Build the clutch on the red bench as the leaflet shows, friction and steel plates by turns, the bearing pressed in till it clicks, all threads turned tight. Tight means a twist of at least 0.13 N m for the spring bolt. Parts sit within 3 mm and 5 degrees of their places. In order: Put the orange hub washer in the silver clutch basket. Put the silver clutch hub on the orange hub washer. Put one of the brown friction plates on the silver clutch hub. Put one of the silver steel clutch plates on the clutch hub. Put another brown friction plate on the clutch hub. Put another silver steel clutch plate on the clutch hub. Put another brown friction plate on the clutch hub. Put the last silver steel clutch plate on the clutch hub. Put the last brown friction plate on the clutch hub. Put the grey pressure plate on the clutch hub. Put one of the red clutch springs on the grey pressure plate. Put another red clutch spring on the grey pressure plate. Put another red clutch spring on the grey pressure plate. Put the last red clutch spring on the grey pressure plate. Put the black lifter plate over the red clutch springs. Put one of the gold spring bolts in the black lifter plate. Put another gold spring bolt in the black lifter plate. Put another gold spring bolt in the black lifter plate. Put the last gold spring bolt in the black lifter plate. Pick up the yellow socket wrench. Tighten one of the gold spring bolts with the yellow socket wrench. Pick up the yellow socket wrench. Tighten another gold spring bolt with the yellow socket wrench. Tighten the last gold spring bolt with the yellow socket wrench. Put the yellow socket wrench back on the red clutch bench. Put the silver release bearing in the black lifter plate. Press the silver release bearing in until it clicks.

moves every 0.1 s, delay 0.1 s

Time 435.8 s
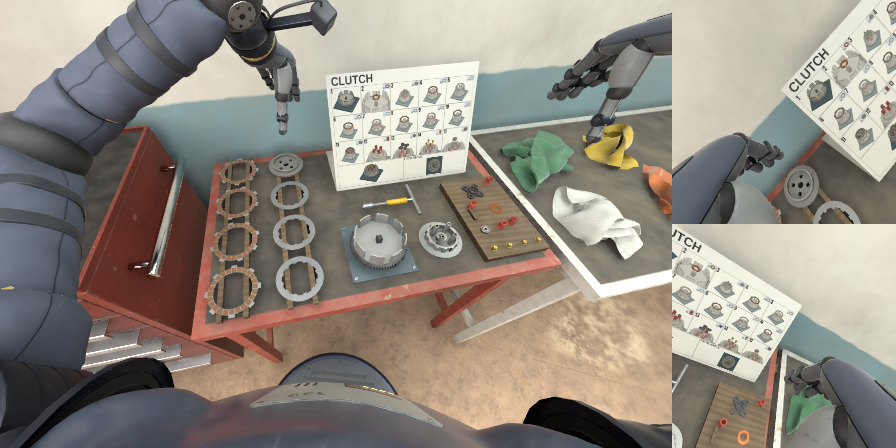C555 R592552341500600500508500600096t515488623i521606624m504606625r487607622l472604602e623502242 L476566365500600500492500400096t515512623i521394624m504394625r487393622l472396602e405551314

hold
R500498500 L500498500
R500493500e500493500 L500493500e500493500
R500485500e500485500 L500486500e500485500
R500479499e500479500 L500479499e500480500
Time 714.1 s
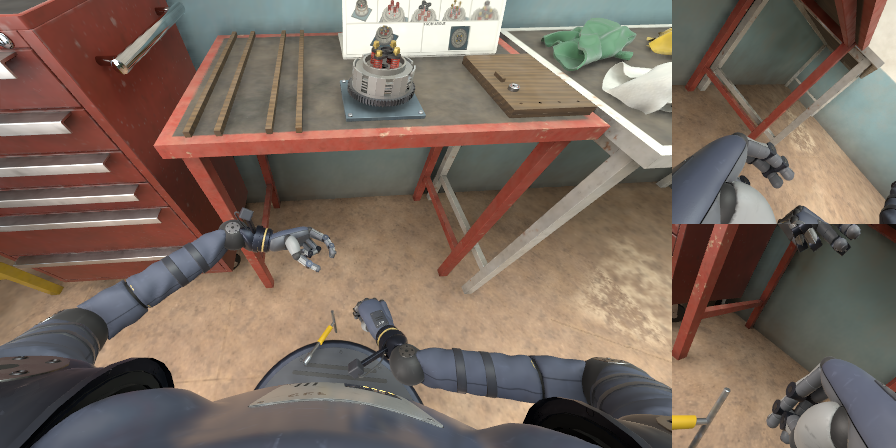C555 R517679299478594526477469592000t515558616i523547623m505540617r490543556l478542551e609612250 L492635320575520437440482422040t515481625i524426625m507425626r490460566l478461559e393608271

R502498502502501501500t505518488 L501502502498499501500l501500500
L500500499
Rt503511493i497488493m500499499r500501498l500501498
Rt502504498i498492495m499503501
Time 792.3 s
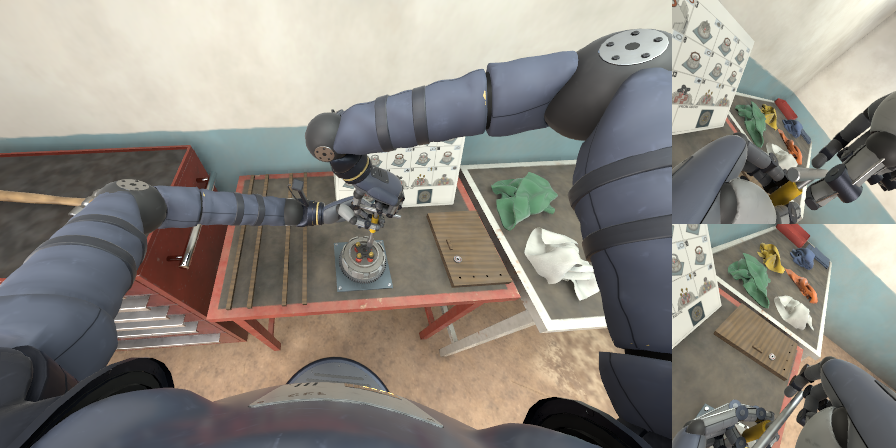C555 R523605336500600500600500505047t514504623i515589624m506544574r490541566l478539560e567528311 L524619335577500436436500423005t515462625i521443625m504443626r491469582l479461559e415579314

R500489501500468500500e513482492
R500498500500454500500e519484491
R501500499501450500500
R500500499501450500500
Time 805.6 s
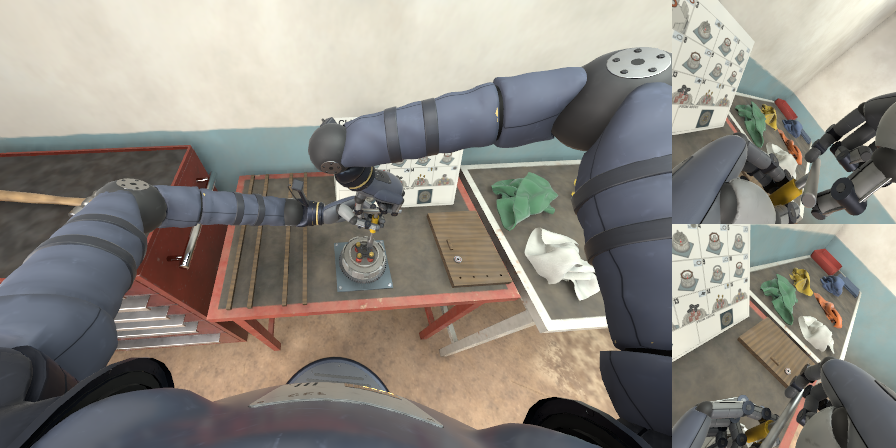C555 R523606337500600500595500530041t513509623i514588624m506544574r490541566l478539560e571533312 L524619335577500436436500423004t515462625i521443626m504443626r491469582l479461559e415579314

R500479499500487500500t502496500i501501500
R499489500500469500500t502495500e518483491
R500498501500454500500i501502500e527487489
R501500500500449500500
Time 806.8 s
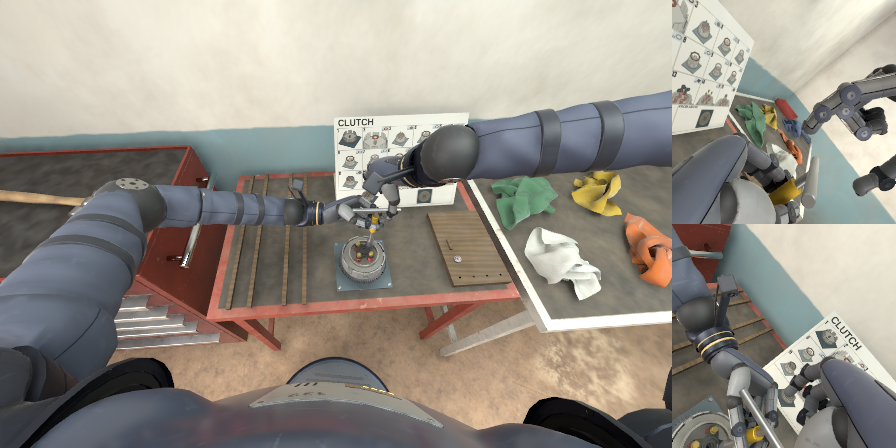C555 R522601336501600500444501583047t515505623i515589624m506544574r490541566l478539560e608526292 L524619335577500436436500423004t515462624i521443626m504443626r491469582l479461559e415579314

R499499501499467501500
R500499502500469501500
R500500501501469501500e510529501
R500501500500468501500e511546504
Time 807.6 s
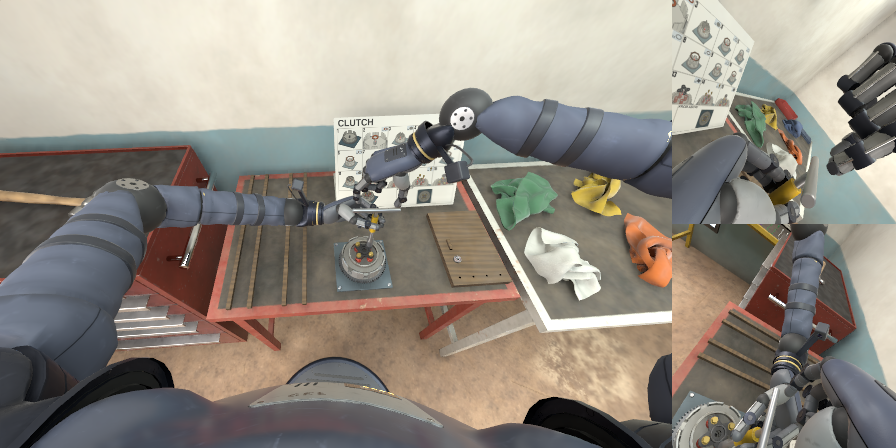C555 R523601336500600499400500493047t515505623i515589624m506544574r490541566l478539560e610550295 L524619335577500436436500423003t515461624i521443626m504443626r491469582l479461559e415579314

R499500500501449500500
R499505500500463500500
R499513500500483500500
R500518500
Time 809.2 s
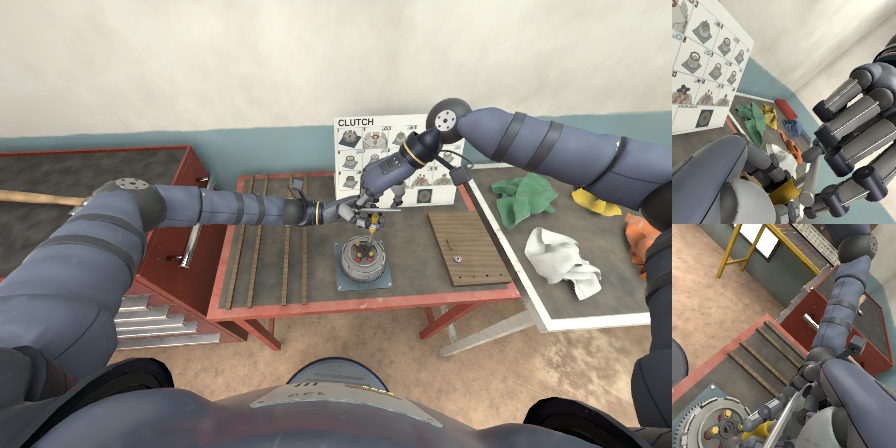C555 R523608337499600500402500479047t512504623i515589625m506544574r490541566l478539560e608555297 L524619335577500436436500423003t515462624i521443626m504443626r491469582l479461559e415578314

hold
hold
R500500499500520500500t503500500i499499499
R500499499500536500500
R500499499500528500500
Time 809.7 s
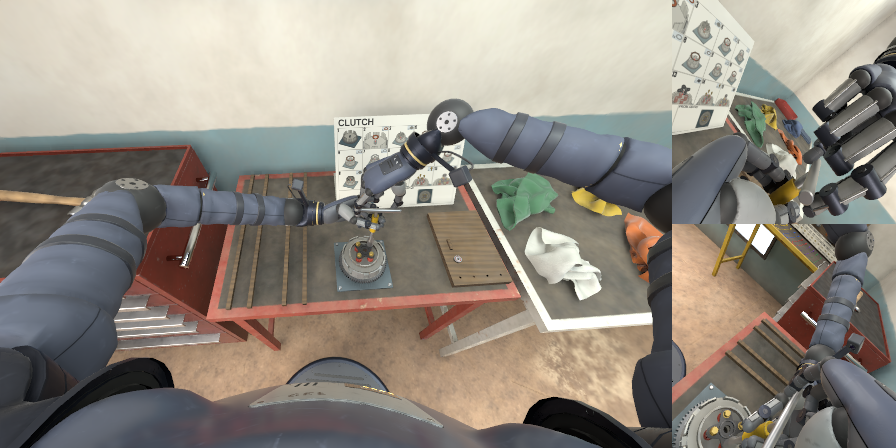C555 R523608336500600500400500498047t512504623i515589624m506544574r490541566l478539560e612553293 L524619335577500436436500423004t515462624i521443626m504443626r491469582l479461559e415578313

Li499500499
hold
Rt503501500
Rt502501500
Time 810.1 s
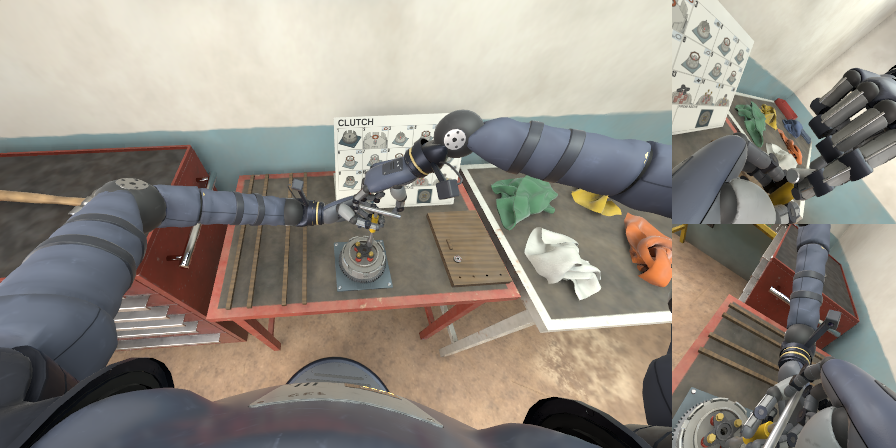C555 R523608336500600500401500513047t512504623i515589624m506544574r490541566l478539560e613552293 L524619335577500436436500423004t515462625i520443625m504443626r491469582l479461559e415578314

R501499499500501501500i498500500 Li501500501
R501499500500509500500t502501500
R500499500500523500500e506486494
R499499500500531500500t502501500
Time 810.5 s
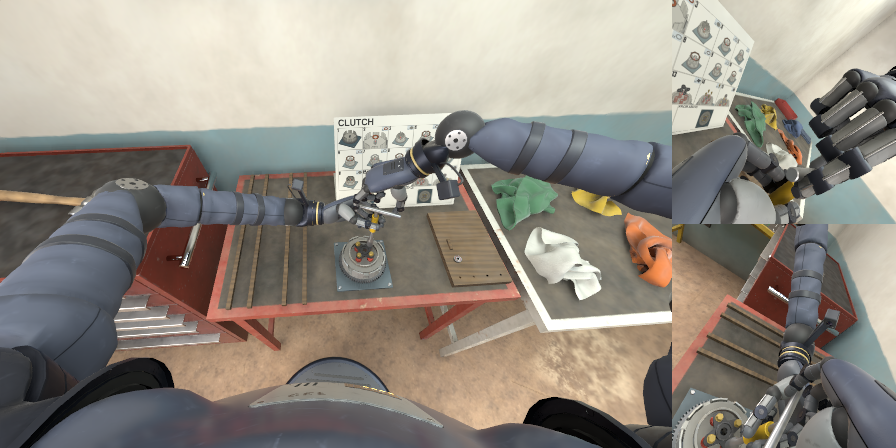C555 R523608336500600500402500522047t511505623i515590624m506544574r490541566l478539560e614550292 L524619335577500436436500423004t515462624i521443626m504443626r491469582l479461559e415578314

R499499499500522501500
Rt502501501
hold
R500499501i498499500 Li499501499
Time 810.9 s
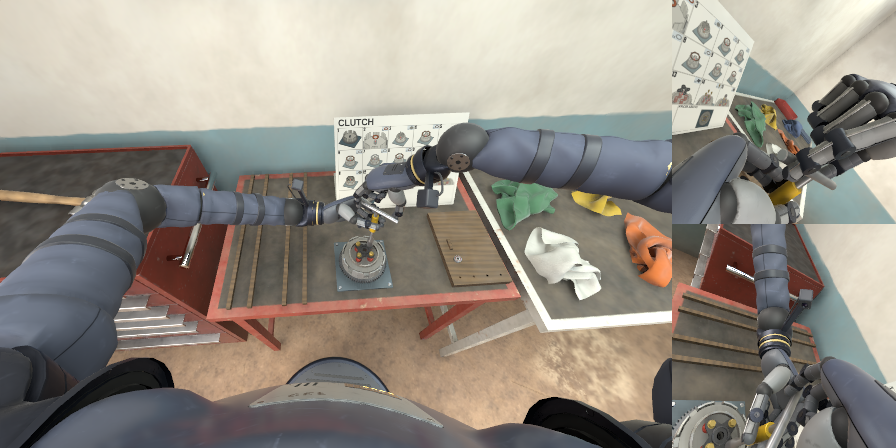C555 R523608336499600500411499545047t509504623i515590624m506544574r490541566l478539560e615547291 L524619335577500436436500423004t515462624i521443626m504443626r491469582l479461559e415578314

Li499501498
R500499500500503500500
R500500500500516499500e502502499
R501500500500529499500e502506499 Li500501500
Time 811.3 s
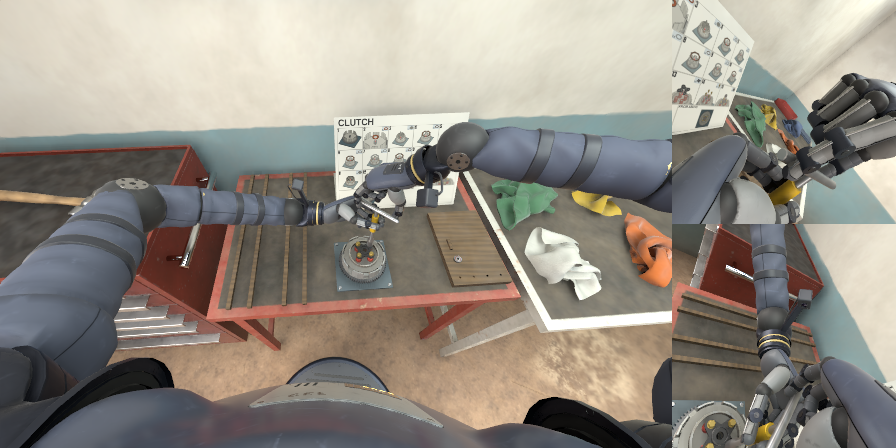C555 R523608336500600499413500548047t508504623i515589624m506544574r490541566l478539560e615548291 L524619335577500436436500423003t515461624i520443624m504443626r491469582l479461559e415578314

R500499500501525500500t504502500 Li501501501
R500499500501512501500 Li501503501
Li501504501
R501499501500502500500
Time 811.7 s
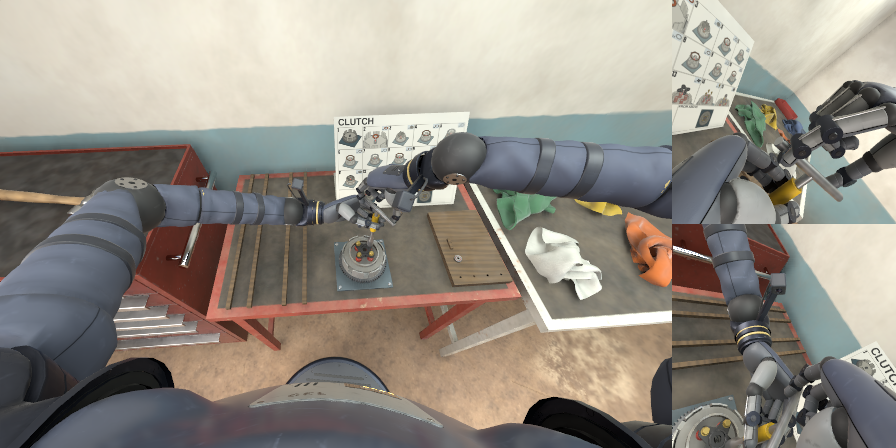C555 R523607336499600500428499570047t508505623i515589624m506544574r490541566l478539560e615549291 L524618335577500436436500423003t515461624i522443626m504443626r491469582l479461559e415578314

Li500503499
Li499500499
R500500500500513500500i498499499 Li499494500
R500500500499528500500t505502500 Li498492500
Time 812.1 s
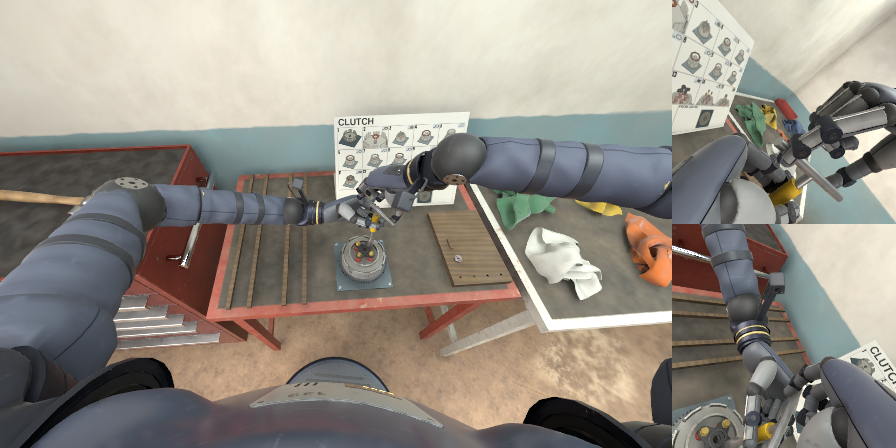C555 R523607336500600500433500574046t505505623i516590624m506544574r490541566l478539560e615549291 L524618335576500436436500424004t515461624i521441626m504443626r491469582l479461559e415578314

R500499500500527500500t507502501 Li498496499
Rt513501502i495499500 Li500503499
Rt516501503 Li501506499
Rt518501503i492500499 Li501505500
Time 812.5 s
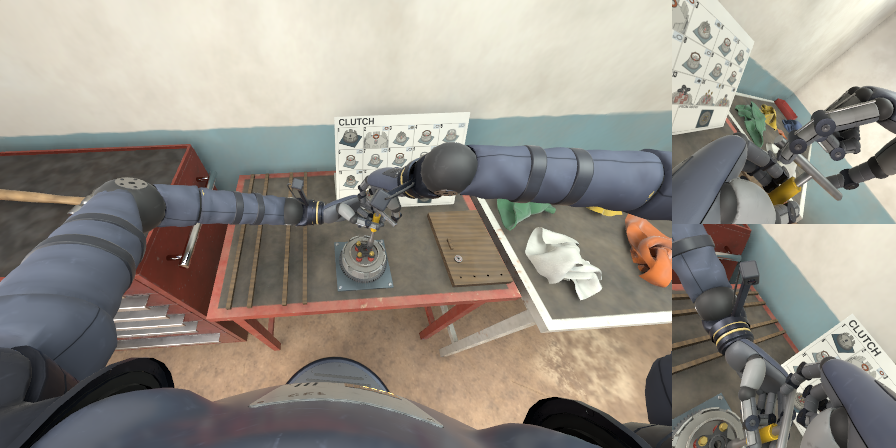C555 R522607336499600500448500586044t495507621i521588625m506544574r490541566l478539560e613550293 L524618335577500436436500423005t515461624i521440626m504443626r491469582l479461559e415578314

Rt519501503i491500499 Li500504500m500501499
R502499501500495500500t521501503 Li500505499
R502499501500482499500t522501503i490500499 Li500507498
R502498501499474499500t523501502i491500499 Li500508498m500499500
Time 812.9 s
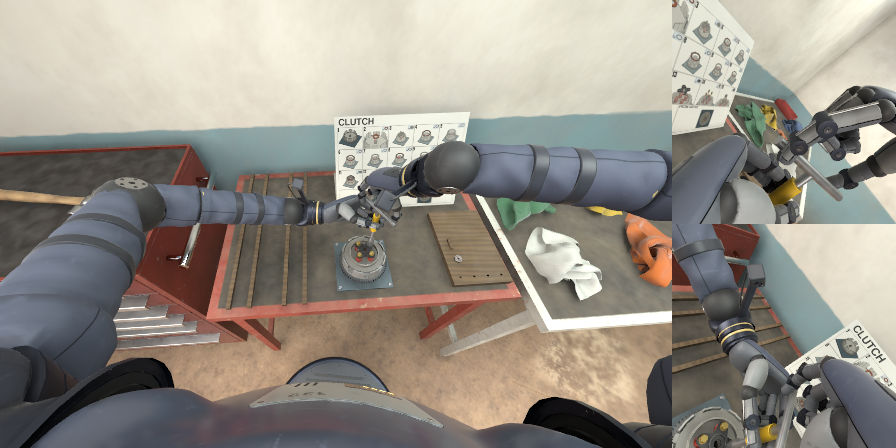C555 R523607336500600500436500577046t502505622i517589624m506544574r490541566l478539560e615549291 L524618335577500436436500423003t515461624i521443626m504443625r491469582l479461559e415578314

R501498501499471500500t521502502i491499499 Li500508498
R500493501500479501500t516502501i493498499e503493497 Li500506498m500500501
R499485500501491501500e500490499 Li500503498
R499480500t508501500 Li499498499
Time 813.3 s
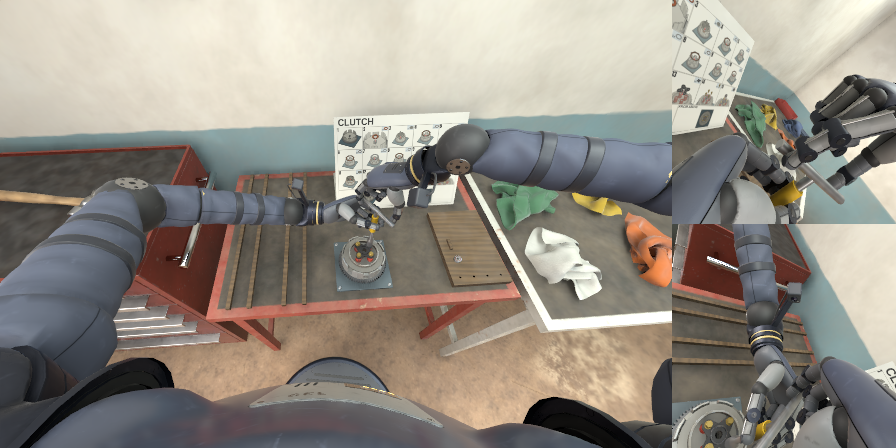C555 R523605336500600500416500554045t521506624i512589624m506544574r490541566l478539560e615547290 L524619335576500436436500424003t514463625i522447625m504443626r491469582l479461559e415579313

R500482499t500500499i498499500 Li498495499
R500487500t494498499i501500500 Li498493501
Ri502501500
Rt494498500i503501500 Li501500502
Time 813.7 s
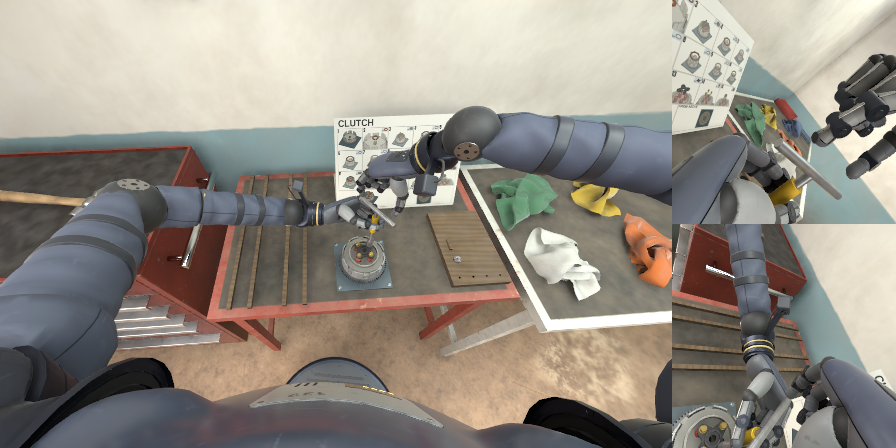C555 R523600336500600500416500555046t519505623i513589624m506544574r490541566l478539560e616545290 L524619335576500436436500424005t515461624i519440625m504443626r491469582l479461559e415579314

Rt496499500 Li501503501
hold
hold
hold
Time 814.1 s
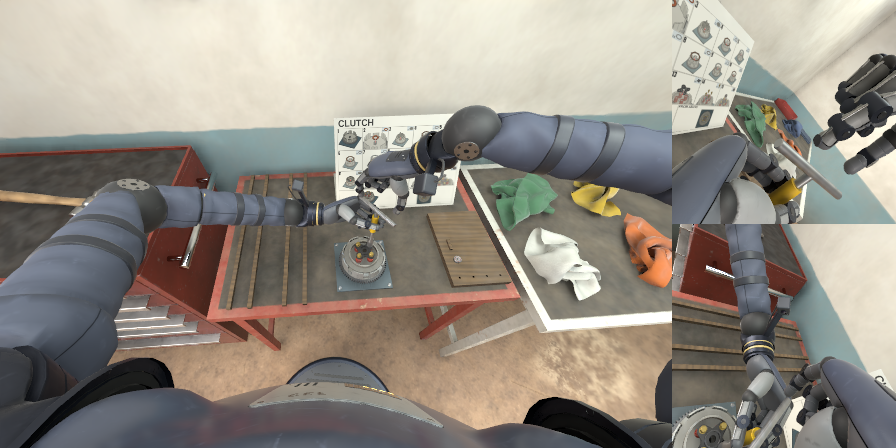C555 R523600336500600500416500555047t515504623i515590624m506544574r490541566l478539560e616545290 L524619335577500436436500423003t515461624i520442626m504443626r491469582l479461559e415579314

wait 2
R511500502500505500500 Lt500507500i503496499m502495499r499493486
R524500505500511500500 L500500500500499500500t501513500i503492500m502491500r499492486
R539500508500513500500 L501500499500494500500t501510500i503493500m502492500
R549501509500513501500e524501469 L501500498500488500500t500505500i501496500r500498497
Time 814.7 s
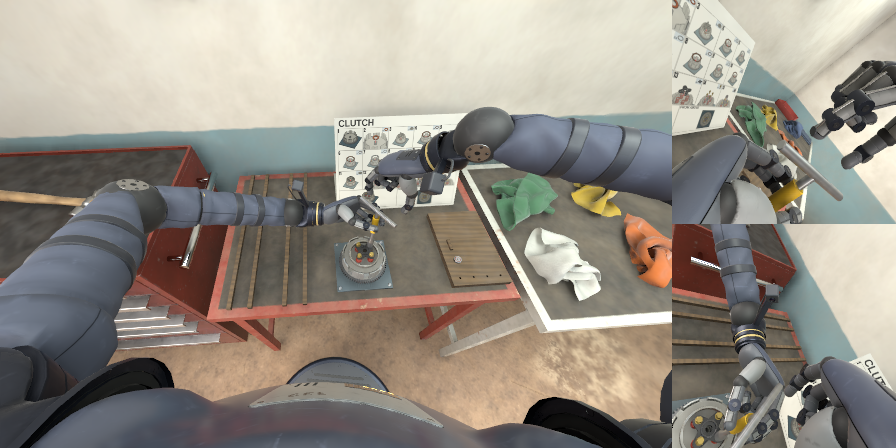C555 R532600338500600500424500565047t515504623i515590624m506544574r490541566l478539560e621546284 L524619335579500438438500421021t515471624i523436626m506436626r490462568l479461559e414580313

R550503510498513504500e523502467 L500500498500484500500r500498498
R542507509497513508500 L499499499500483500500
R527520506495513513500 L499500499500484500500
R514532503495512517500 L499500499500485499500
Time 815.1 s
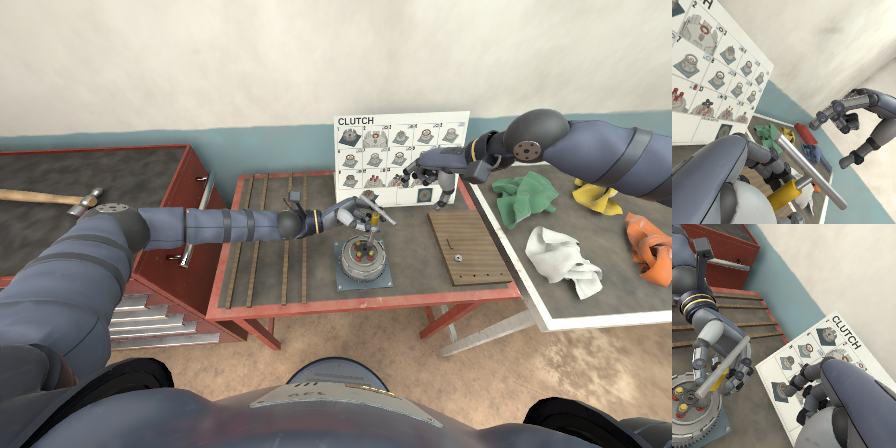C555 R549603342488599497438495578047t515504623i515590624m506544574r490541566l478539560e629548272 L525618336591500458458500409023t515472624i524435625m506434626r490460566l479461559e405589304

R507534501495512519500 L497502501500491500500
R504528500497511518500 L494502502500497500500t500499500
R502516500498507511500 L493501503
L494502503
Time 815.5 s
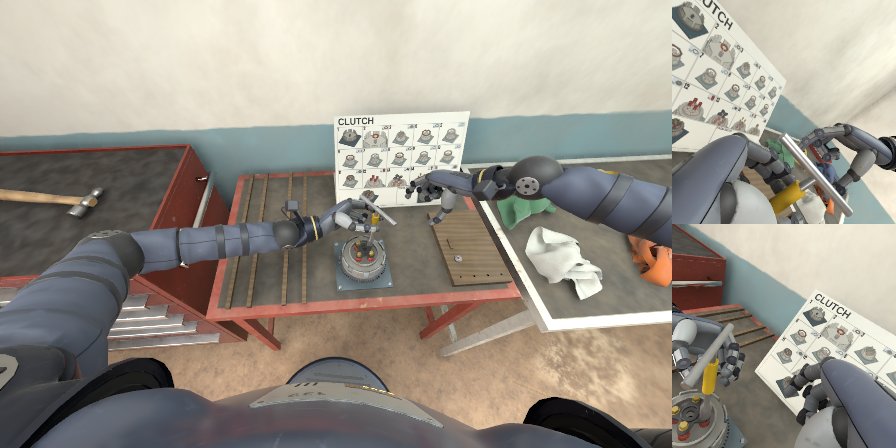C555 R550615342464593495452487587047t515504623i515590624m506544574r490541566l478539560e632556266 L523618336594500466466500406022t515472624i524435625m506434626r490460566l479461559e402594299

R498499500500500501500 L496501502
hold
R500500500
hold
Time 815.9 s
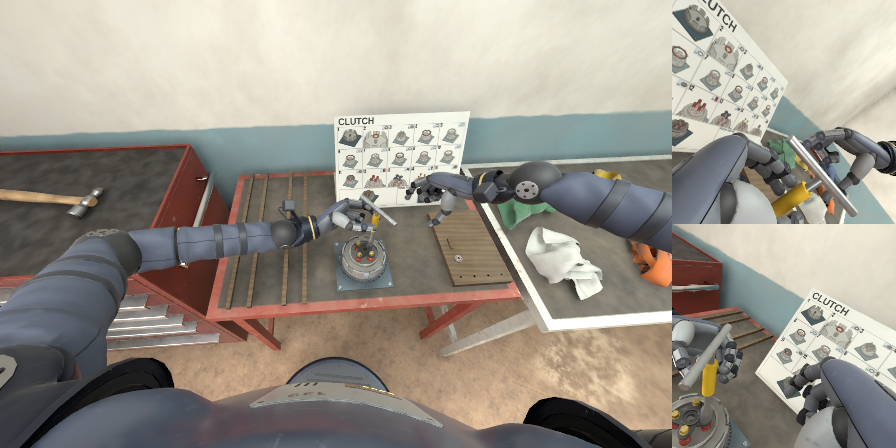C555 R550614342463593495452486587047t515504623i515590624m506544574r490541566l478539560e632556266 L522619337594500466466500406022t515472624i524435625m506434626r490460566l479461559e402593299

hold
Lt500496500i500504500m500505500
Lt500495500i500505500
Lt500495500i500505500m500506500
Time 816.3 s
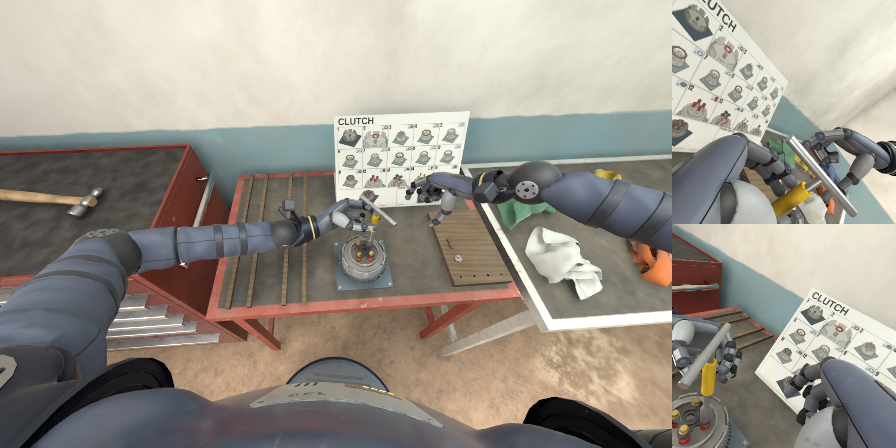C555 R550614342463593494452486587047t515504623i515590624m506544574r490541566l478539560e632556266 L522619337594500466466500406015t515469624i524438626m506438626r490460566l479461559e402593299

Lt500495500i500505500m500506500
Lt500499500i500501500m500501500
Lt501491497i499504498m500503497r500500499
Lt502483494i498507497m499506496r500500497l500500497
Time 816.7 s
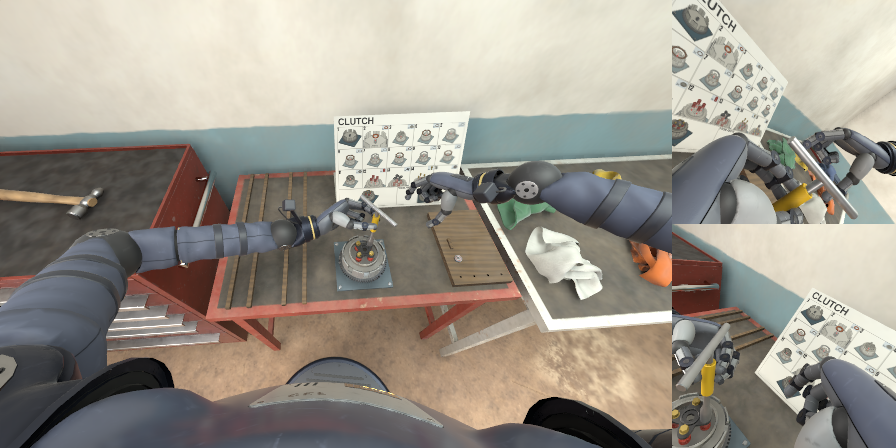C555 R550614342463593494452486587047t515504623i515590624m506544574r490541566l478539560e632556266 L522619337594500466466500406012t515468625i524440626m506440626r490460566l479461559e402593299

Lt502479492i498509496m499509495
Lt502481493r500500497
Li499510497m500510496r500500497l500500498
Ll501499498
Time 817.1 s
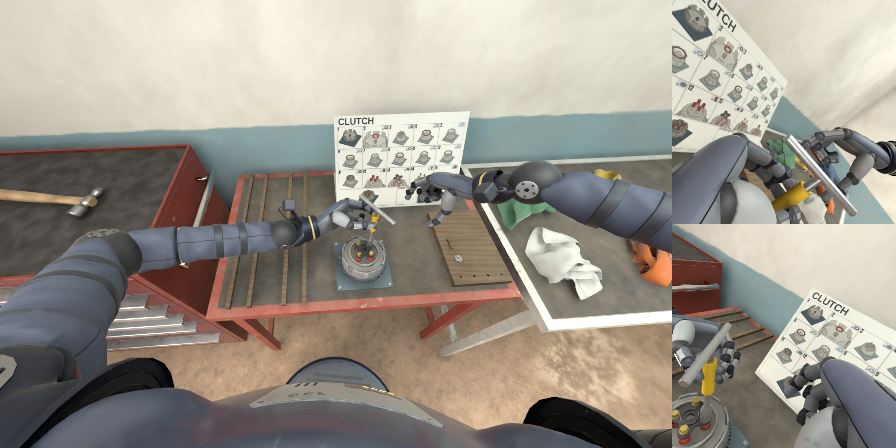C555 R550614342463593495452486587047t515504623i515590624m506544574r490541566l478539560e632556266 L522619337594500466466501406010t515465624i523440625m506440625r491460562l479460556e402593299

Lr500500497l501499498
Lr500500497l500499498
L500499500
L500493500m499509496r499499497l500500498
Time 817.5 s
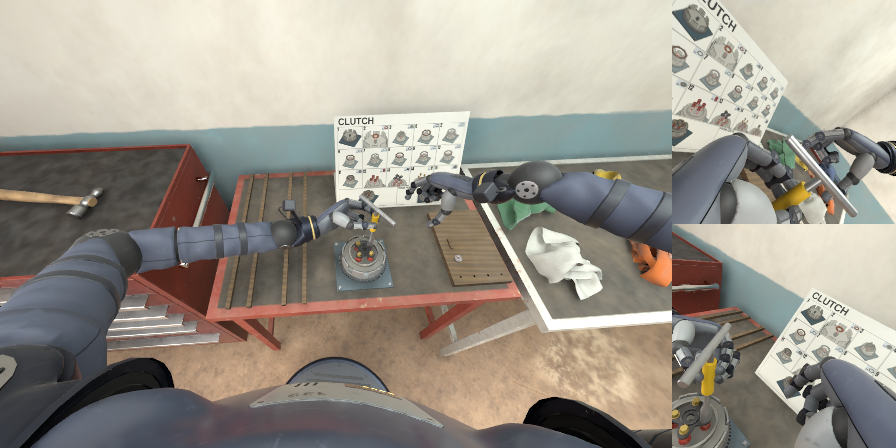C555 R550614342463593495452486587047t515504623i515590624m506544574r490541566l478539560e632556266 L522619337594500466466500406010t515466624i524441625m507441625r491460559l479459553e402593299

L500487499
L500488492500503500500
L501494485500506500500r500499499l500499499
L502498482500508500500
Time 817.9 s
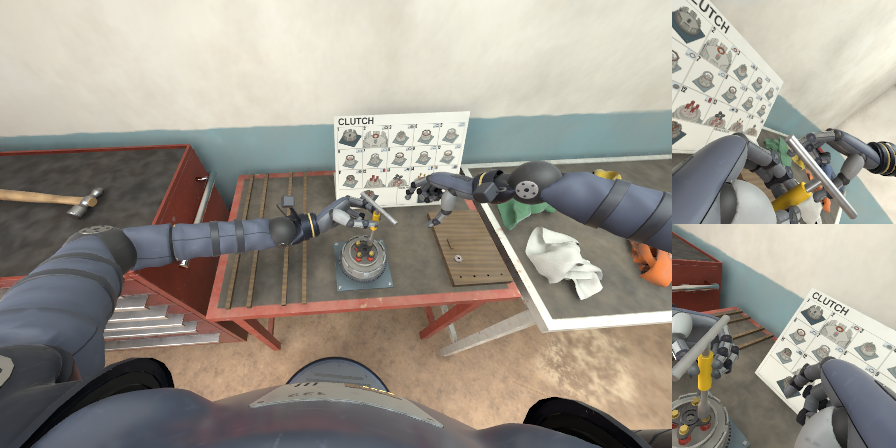C555 R550614342463593494452486587047t515504623i515590624m506544574r490541566l478539560e632556266 L522615334593500462462500407010t515466624i524441625m506441625r490459557l479459552e401590300

L502500483500507500500
L501501490500505500500r500498499
hold
hold
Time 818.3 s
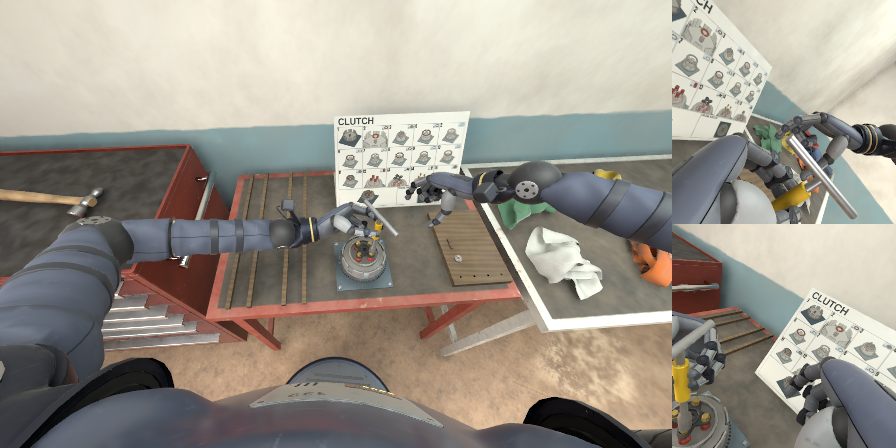C555 R550614342463593494452486587047t515504623i515590624m506544574r490541566l478539560e632556266 L523615329589500455455500411010t515466624i524441625m506441625r490457556l478458551e401588302

L499500499
hold
L500500499499499500500
L500500499498498500500
hold
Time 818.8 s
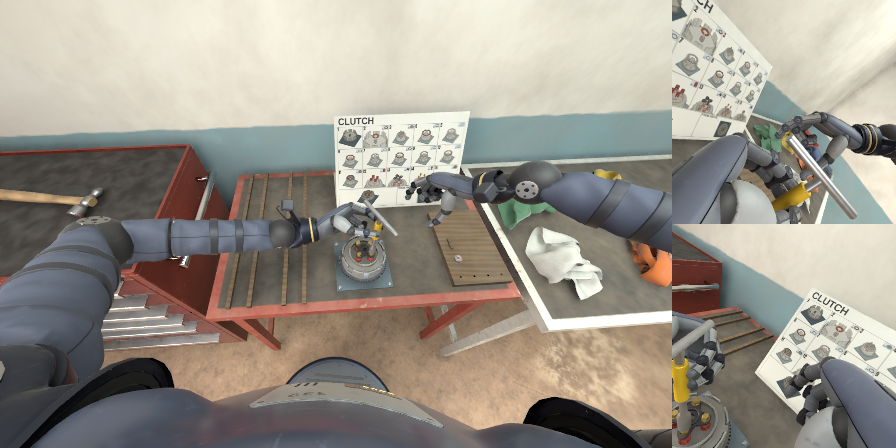C555 R550614342463593494452486587047t515504623i515590624m506544574r490541566l478539560e632556266 L522615329590500457457499410010t515466624i524441625m506441625r490457556l478458551e401588301

hold
hold
L500500500500500499500
L501500501
hold
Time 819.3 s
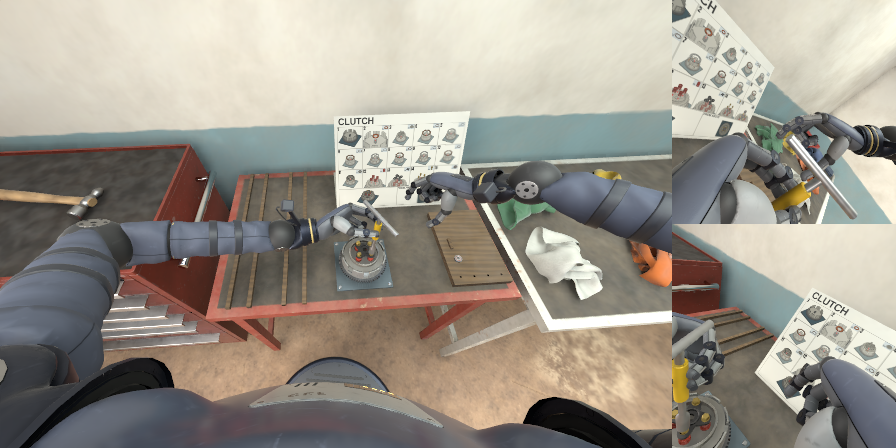C555 R550614342463593494452486587047t515504623i515590624m506544574r490541566l478539560e632556266 L523615329590499457457499410010t515466624i524441625m506441625r490457556l478458551e401589301

L500501500
L500502500500501500500
L500502500500502500500
L500501500500504500500
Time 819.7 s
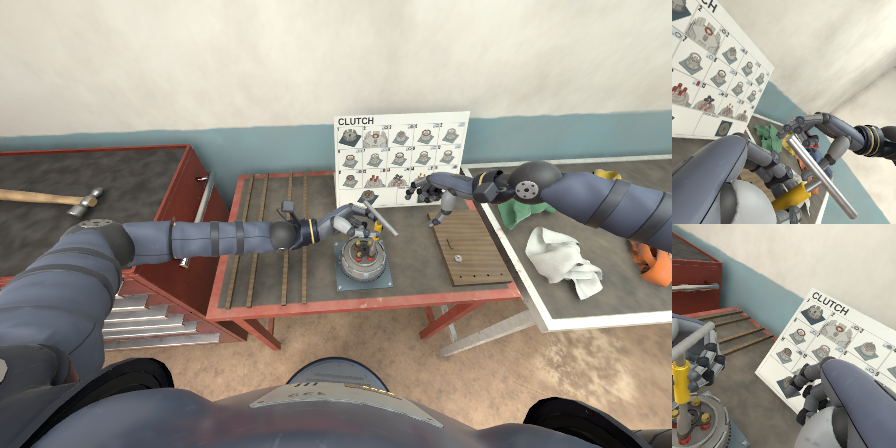C555 R550614342463593495452486587047t515504623i515590624m506544574r490541566l478539560e632556266 L523616329590499456456499410010t515466624i524441625m506441625r490457556l478458551e401588302

L500502500500506500500
L501502501500507500500
L501502501500506500500
L500502501500505500500
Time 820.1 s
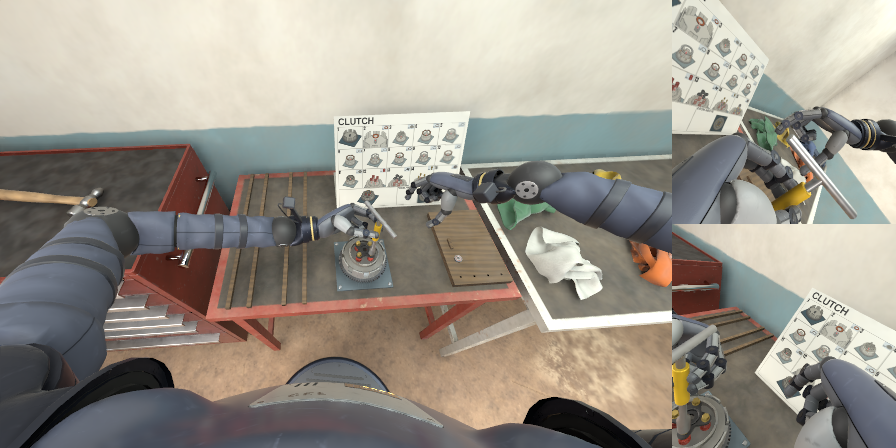C555 R550614342463593495452486587047t515504623i515590624m506544574r490541566l478539560e632556266 L523617329586499449449499414010t515466624i524441625m506441625r490457556l478458551e405584306

L500501500500504500500
hold
hold
R495492498499500496500 L500500500t502486495i499507497m500507497
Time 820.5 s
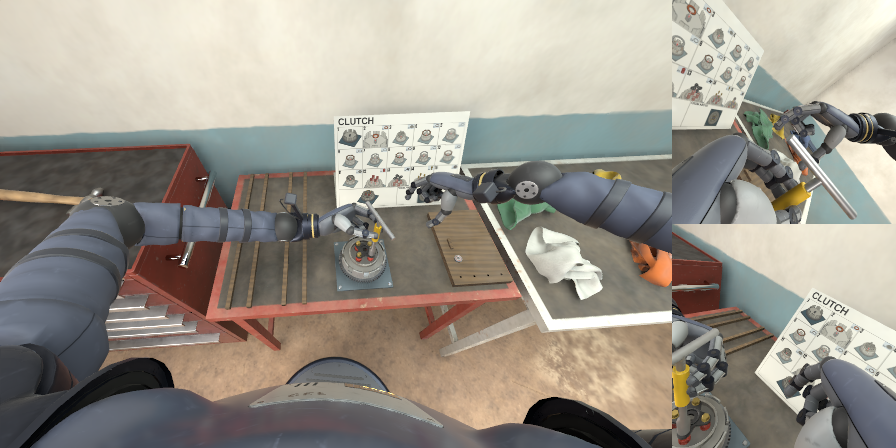C555 R550614342463593494452486587047t515504623i515590624m506544574r490541566l478539560e632556266 L523617329583498445445499417010t515466624i524441625m506441625r490457556l478458551e406583307

R491483496497499491500 Lt501495499i499503499m500502499
R486474494495499487500 Lt500501500i500499500m500499500
R483470493493499484500 Lt500502500i500498500m500498500
R479470491493499483500 Lt500503500i500497500m500497500
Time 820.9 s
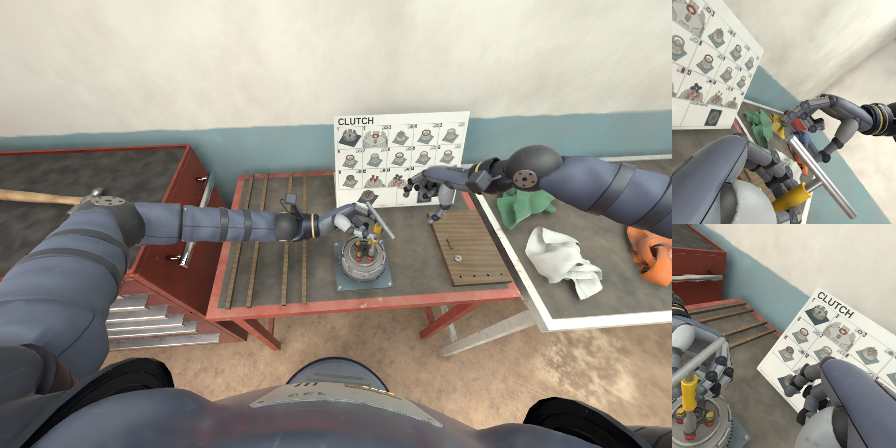C555 R546607340477597489450498587047t515504623i515590624m506544574r490541566l478539560e628549273 L523618329583498445445499417013t515468624i524440625m507439625r490457556l478458551e406583308

R475474488493499483500 Li500497500m500497500
R468483484494499485500e472474535 L502500498i500497500r500500501l500500501
R462492481494499487500e467475536 L504500496501500501500t500501500m500498500r500502504l500502504
R459498479495499488500 L505500495t500501500r500501503l500501503
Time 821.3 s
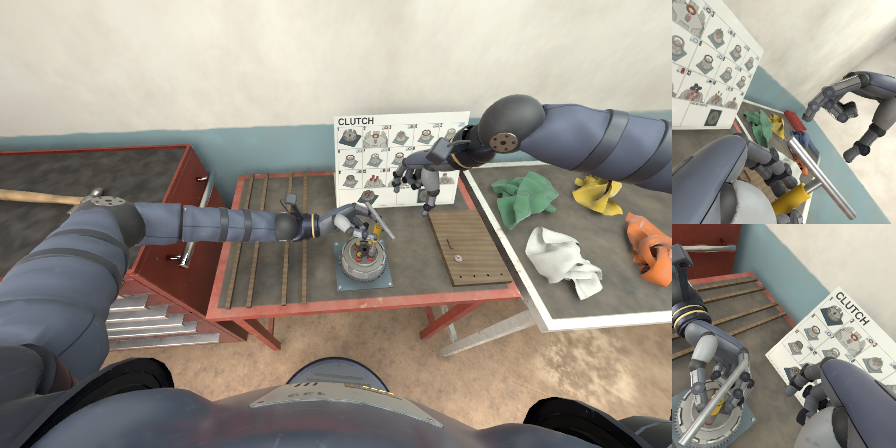C555 R535598334499598480451517585047t515504623i515590624m506544574r490541566l478539560e617539287 L523618328583499445445499417019t515470624i524436625m507436625r490457557l478458552e406583308

R460499479496499490500 L504500495502500500500r500502506l501502505
R467500482497499492500 Ll500500503
R476500487497499494500 L501500499r500500504l500500503
R487500493 Lr500500502l500500502
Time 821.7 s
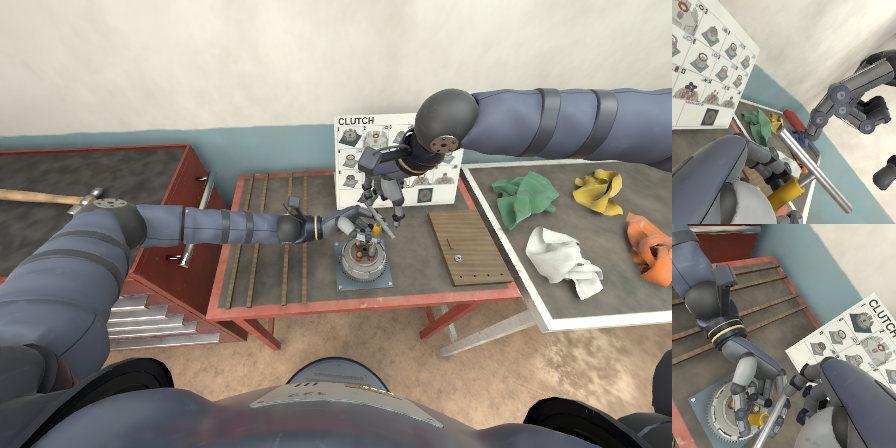C555 R521597326514596474453529584047t515504623i515590624m506544574r490541566l478539560e603534299 L525617327583500445445501417020t515471624i524436625m507435625r490460563l478460557e407584307

Lr500500502l501501502
R501500499500500500500
Lr500500502
R500500500 Ll500500501
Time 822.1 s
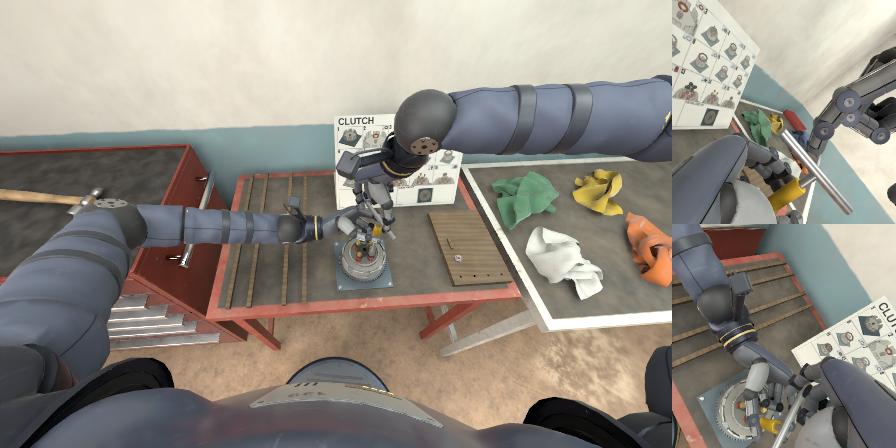C555 R519597325515595473454531583047t515504623i515590624m506544574r490541566l478539560e601533300 L525617327583500445445500417020t515471624i524436625m507435625r490460565l479461559e406584307

Lt501493500i497507500m497508500r500505503
Lt501492500r500504503
Lt501493500i498506500r500504504
Lm500502500r500503505
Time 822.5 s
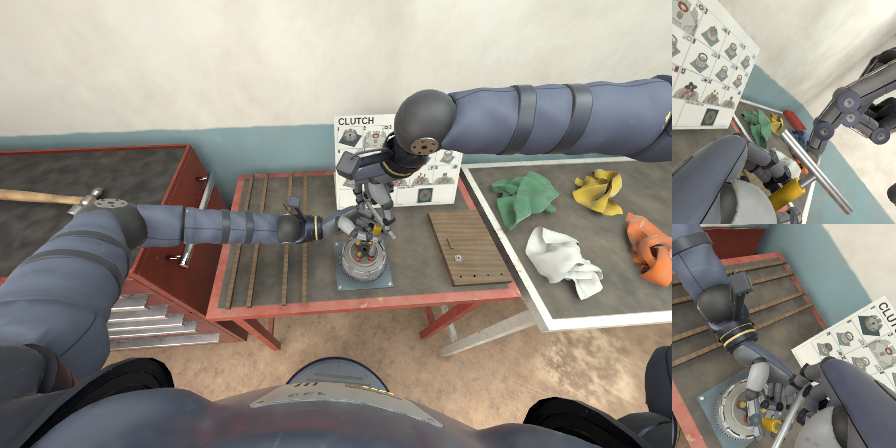C555 R519597325515595473454531583047t515504623i515590624m506544574r490541566l478539560e602533300 L525617327583500445445500417007t515464624i521442625m504442625r490464569l479461560e407584307

Lr500503505
Lr500503505
Lr500502505
Lr500502506
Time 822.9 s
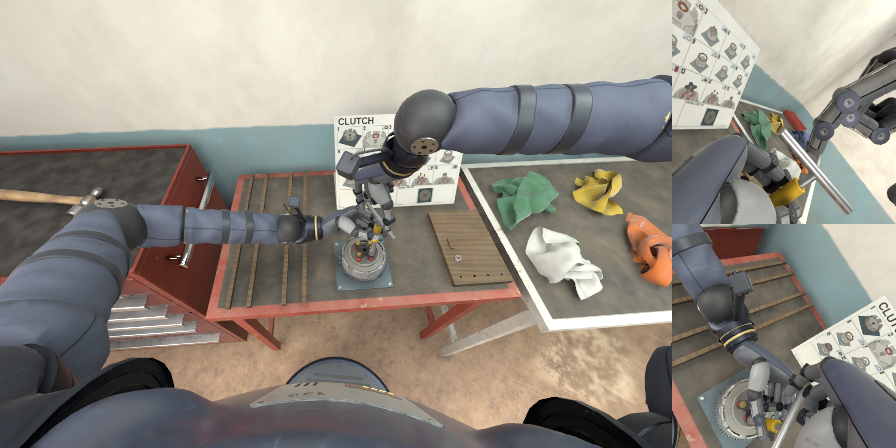C555 R519597325515595473454531583047t515504623i515590624m506544574r490541566l478539560e602533300 L525617327583500445445500417005t516463624i521443625m504443625r491468577l479461560e407584307

Lr500502506
hold
hold
R500504500
R500509500
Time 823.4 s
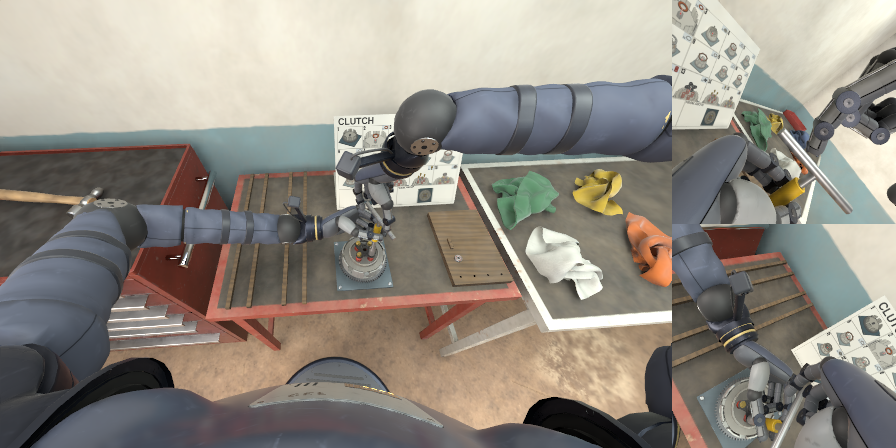C555 R519597325515595473454531583047t515504623i515590624m506544574r490541566l478539560e602534300 L525617327583500445445500417005t516463624i521443625m504443625r491470583l479461560e406584307

R500511500
R500510500
R502507503
R507505507
